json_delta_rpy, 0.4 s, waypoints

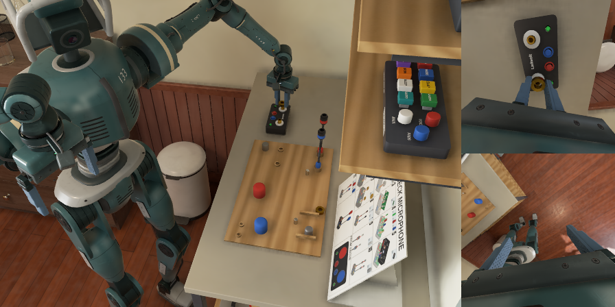R 321 -265 534, 0 0 -100, 0 -100 0, 110. L 214 677 72, 0 1 -100, -100 -5 0, 27. Base. Camera 931 -518 1152, -46 55 -69, 80 59 -6

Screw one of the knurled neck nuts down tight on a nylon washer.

{"right": {"position": {"x": 0.0, "y": 0.2, "z": -0.6}}, "left": {"position": {"x": -0.4, "y": 7.2, "z": -6.0}, "grip": 0.12}}
